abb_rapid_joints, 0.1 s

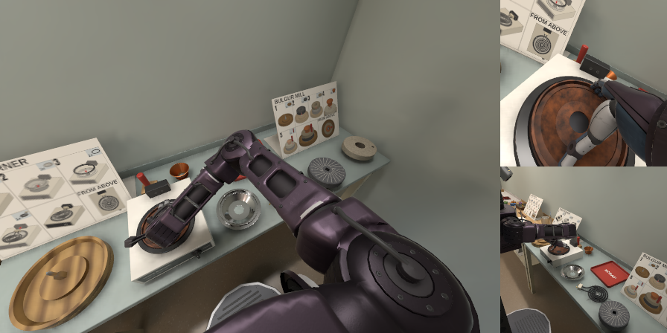R joints 80 5 -118 102 30 -74 135, 455 108 77, 7 25 -97, 98 -18 3, 81, tips 13 -27 92, 18 110 89, 3 110 91, -9 107 90, -26 106 69. Torso joints 719. Base. Head -29 49. Camera 118 -38 638, 58 -32 -75, -48 -88 0
MoveAbsJ [80.3,4.6,-118.4,101.8,30.4,-74.1,134.6], vmax, fine, tool0;
g_MoveTo 80.6;
Set_thumb [13.0,-26.6,91.9];
Set_index [17.7,109.7,89.4];
Set_middle [3.2,109.7,91.2];
Set_ring [-9.1,107.4,90.1];
Set_little [-26.1,105.5,69.2];
Set_torso [719.1];
Set_base [0.0,0.0,0.0];
Set_head [-28.6,48.8];

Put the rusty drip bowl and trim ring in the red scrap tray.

MoveAbsJ [80.5,5.1,-118.2,101.8,31.0,-73.2,134.1], vmax, fine, tool0;
Set_thumb [15.4,-46.8,70.5];
Set_index [17.6,109.8,89.4];
Set_middle [3.7,115.1,88.3];
Set_ring [-18.1,125.2,73.8];
Set_little [-25.9,105.9,68.9];
